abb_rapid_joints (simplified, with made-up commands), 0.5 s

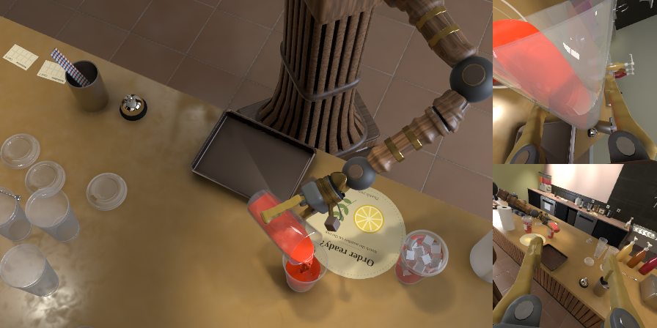R joints 147 70 38 132 13 -20 89, 395 -120 508, 28 95 -15, 96 -29 -1, 100. L joints 109 104 44 95 -3 -3 167, 440 615 211, 89 3 -46, 46 -11 88, 85. Torso joints 602. Camera 655 1018 1468, -15 -40 -90, -93 37 -1
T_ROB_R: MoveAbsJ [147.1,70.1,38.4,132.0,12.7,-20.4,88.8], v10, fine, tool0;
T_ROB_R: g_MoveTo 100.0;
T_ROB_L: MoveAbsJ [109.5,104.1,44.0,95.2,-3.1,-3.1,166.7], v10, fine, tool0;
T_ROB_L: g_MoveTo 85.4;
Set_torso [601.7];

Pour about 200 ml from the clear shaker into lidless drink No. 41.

T_ROB_R: MoveAbsJ [147.1,70.2,38.4,132.0,12.6,-20.4,88.7], v10, fine, tool0;
T_ROB_L: MoveAbsJ [105.8,103.6,46.5,94.5,20.2,-6.0,147.3], v30, fine, tool0;
T_ROB_L: g_MoveTo 74.0;
